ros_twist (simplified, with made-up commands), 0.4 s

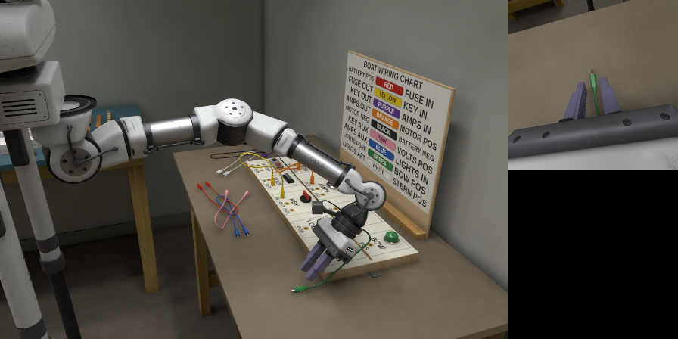R 709 -190 51, -64 -1 -77, -1 100 0, 23. Base. Camera 351 -925 700, 27 86 -43, 95 -30 -1

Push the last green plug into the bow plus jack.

twist: {linear: {x: -0.015, y: -0.005, z: -0.026}, angular: {x: 0.00, y: 0.00, z: -0.04}}
gripper: {position: 0.023}
cmd_vel: {linear: {x: 0.000, y: 0.000}, angular: {z: 0.000}}
